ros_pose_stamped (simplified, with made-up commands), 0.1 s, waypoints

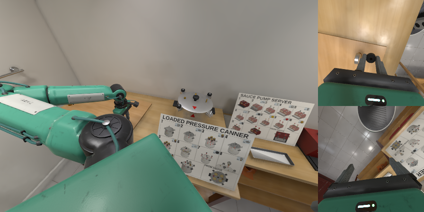R 397 -149 1146, 0 0 -100, 0 100 0, 110. L 166 572 935, 0 0 -100, -81 -59 0, 28. Base. Head 57 41. Camera 97 71 1453, 41 63 -66, 84 -54 0
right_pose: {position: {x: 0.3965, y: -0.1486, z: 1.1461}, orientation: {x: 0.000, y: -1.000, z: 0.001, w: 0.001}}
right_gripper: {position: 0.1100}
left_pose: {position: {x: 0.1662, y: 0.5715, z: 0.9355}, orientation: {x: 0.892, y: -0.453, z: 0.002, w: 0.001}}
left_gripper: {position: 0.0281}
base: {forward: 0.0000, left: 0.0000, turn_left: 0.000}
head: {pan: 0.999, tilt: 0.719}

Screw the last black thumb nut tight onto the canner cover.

right_pose: {position: {x: 0.3977, y: -0.1481, z: 1.1457}, orientation: {x: 0.000, y: -1.000, z: 0.000, w: 0.001}}
left_pose: {position: {x: 0.2230, y: 0.5520, z: 0.9837}, orientation: {x: 0.953, y: -0.302, z: 0.001, w: 0.000}}
left_gripper: {position: 0.0000}
base: {forward: 0.0005, left: -0.0005, turn_left: 0.000}
head: {pan: 0.983, tilt: 0.720}
